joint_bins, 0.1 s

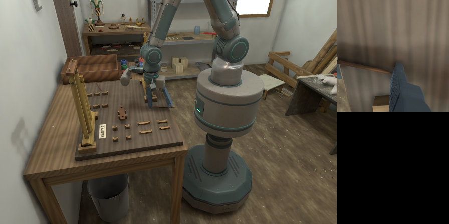R joints -13 27 130 0 23 122, 427 96 795, 1 0 -100, 95 -32 1, 80. Torso joints 101. Base. Camera 515 975 1356, -15 -81 -56, -98 18 2

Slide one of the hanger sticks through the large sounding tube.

128 127 129 128 128 128 226 128 128 128 128
